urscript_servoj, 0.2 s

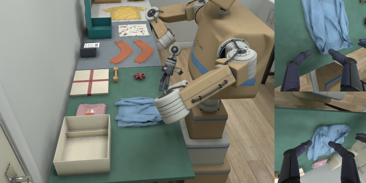R joints 76 33 -122 139 -31 -57 67, 241 -104 877, 31 43 -85, -14 90 40, 45, tips 0 -31 146, 0 31 146. L joints 78 31 -124 138 -33 -57 -108, 246 104 876, 31 -41 -85, -15 -91 39, 45, tips 0 31 146, 0 -30 147. Torso joints 556. Base. Camera 392 987 1694, -1 -80 -60, -100 2 -1
servoj([1.3213, 0.5834, -2.1355, 2.4223, -0.5363, -0.9908, 1.1777]) # right
rq_move(163) # right
set_thumb([0.000, -0.031, 0.146]) # right
set_index([0.000, 0.031, 0.146]) # right
servoj([1.3632, 0.5385, -2.1612, 2.4130, -0.5700, -0.9884, -1.8931]) # left
rq_move(163) # left
set_thumb([0.000, 0.031, 0.146]) # left
set_index([0.000, -0.030, 0.147]) # left
set_torso([0.556])
set_base([0.000, 0.000, 0.0000])

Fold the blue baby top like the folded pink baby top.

servoj([1.5092, 0.4707, -2.1772, 2.4132, -0.6895, -0.8450, 1.4908]) # right
set_thumb([0.000, -0.032, 0.146]) # right
servoj([1.5372, 0.4401, -2.1645, 2.3900, -0.7508, -0.8409, -1.6001]) # left
set_index([0.000, -0.031, 0.147]) # left
set_base([0.000, 0.000, -0.0001])
